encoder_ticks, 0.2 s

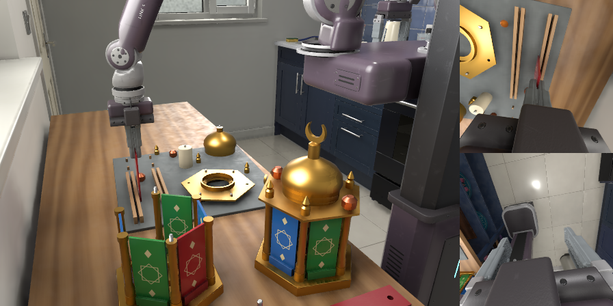R joints 13 0 24 122 0 34 -13, 330 -247 328, 0 0 -100, 0 -100 0, 94. L joints 67 46 31 77 -1 27 108, 227 586 129, 0 0 -100, 9 100 0, 3. Torso joints 862. Base. Camera -602 691 464, 85 -36 -39, -39 -92 0
2191,2043,2324,3434,2048,2439,1905,94,2812,2570,2395,2923,2042,2351,3282,3,862,0,0,2048

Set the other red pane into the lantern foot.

2192,2044,2324,3434,2049,2439,1904,94,2812,2547,2394,2937,2042,2358,3276,0,862,0,0,2048
